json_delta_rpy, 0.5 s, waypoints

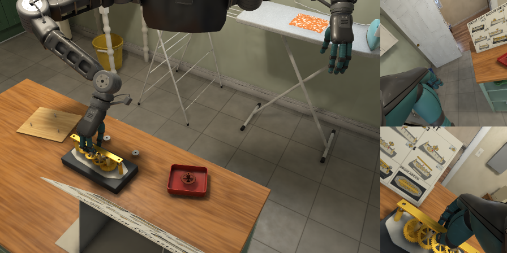R 552 -270 107, 5 -4 -100, 88 -48 6, 13, tips 15 32 124, 23 60 126, 6 60 125, -10 43 56. L 381 467 377, 0 0 -100, -100 0 0, 96, tips 15 12 123, 21 -106 124, 4 -106 125, -13 -107 122. Base. Camera 1291 45 906, -73 0 -68, -3 100 3

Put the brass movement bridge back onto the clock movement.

{"right": {"position": {"x": -0.2, "y": 0.7, "z": -7.7}, "rotation": {"roll": 0.0, "pitch": -0.1, "yaw": 0.0}, "grip": 0.00, "thumb": {"thumb_x": 1.8, "thumb_y": 16.0, "thumb_z": -5.4}, "index": {"index_x": -1.4, "index_y": -8.9, "index_z": -2.9}, "middle": {"middle_x": 0.1, "middle_y": -7.0, "middle_z": -3.0}, "ring": {"ring_x": 0.0, "ring_y": 0.0, "ring_z": -0.1}}, "left": {"position": {"x": 0.1, "y": 0.0, "z": 0.1}}, "base": {"forward": -0.1, "left": -0.2, "turn_left": 0.0}}
